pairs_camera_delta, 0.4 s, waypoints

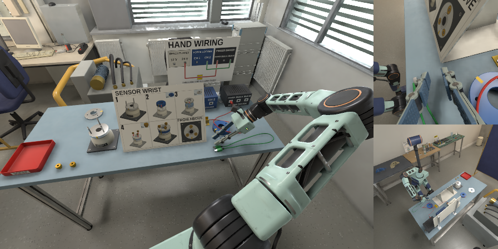R 155 73 822, -68 58 44, -16 -71 69, 27. Base. Camera 667, 0 -71 -70

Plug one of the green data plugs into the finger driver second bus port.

position x=-1 y=-2 z=+12 rotation rx=-0.2 ry=-0.2 rz=-0.3 grip=-1 | base forward=+0 left=+0 turn_left=+0.0
